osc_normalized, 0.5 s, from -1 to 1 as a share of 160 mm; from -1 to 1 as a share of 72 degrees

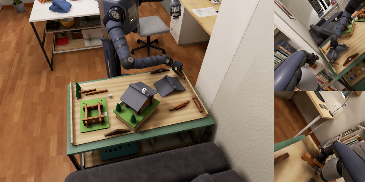R 557 -76 56, 27 4 -96, 50 85 17, 7, tips 15 36 124, 24 58 126, 7 58 125, -10 40 60, -21 40 55. L 389 190 379, 13 -22 -97, -48 84 -26, 96, tips 15 12 123, 21 -106 124, 4 -106 125, -13 -107 122, -28 -104 102. Base. Camera 761 -1305 1144, -28 61 -74, 91 42 -1

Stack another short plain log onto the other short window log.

[-0.353, -0.285, 0.295, -0.030, -0.072, -0.411, 1.00, 0.000, 0.000, 0.000, 0.000, 0.000, 0.000, 0.000, 0.000, 0.000, 0.000, 0.000, -0.007, -0.005, 0.003, -0.016, 0.000, 0.000, 0.000, 0.000, 0.000, 0.000, -1.00, 0.000, 0.000, 0.000, 0.000, 0.000, 0.000, 0.000, 0.000, 0.000, 0.000, 0.000, 0.000, 0.000, 0.000, 0.000, 0.000, 0.000, 0.000]
